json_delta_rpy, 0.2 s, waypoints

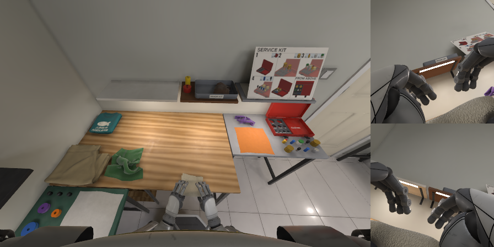R 322 -76 39, 79 38 -48, 53 -3 85, 62, tips 12 11 134, 25 89 136, 7 90 136, -11 91 131. L 327 0 40, 75 -45 -48, -53 2 -85, 68, tips 11 -7 134, 25 -90 136, 7 -90 136, -11 -90 131. Base. Head 0 48. Camera 130 -1 836, 67 0 -74, 0 -100 0

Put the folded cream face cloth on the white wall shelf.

{"right": {"position": {"x": -1.3, "y": -0.3, "z": -3.0}, "grip": 0.42, "thumb": {"thumb_x": 2.0, "thumb_y": 10.0, "thumb_z": 0.0}, "index": {"index_x": 0.0, "index_y": -11.0, "index_z": 0.0}, "middle": {"middle_x": 0.0, "middle_y": -11.0, "middle_z": 0.0}, "ring": {"ring_x": 0.0, "ring_y": -11.0, "ring_z": 0.0}}, "left": {"position": {"x": -1.8, "y": 0.4, "z": -2.9}, "rotation": {"roll": 0.1, "pitch": 0.0, "yaw": 0.0}, "grip": 0.49, "thumb": {"thumb_x": 2.0, "thumb_y": -9.4, "thumb_z": 0.0}, "index": {"index_x": 0.0, "index_y": 10.0, "index_z": 0.0}, "middle": {"middle_x": 0.0, "middle_y": 10.9, "middle_z": 0.0}, "ring": {"ring_x": 0.0, "ring_y": 11.0, "ring_z": 0.0}}}
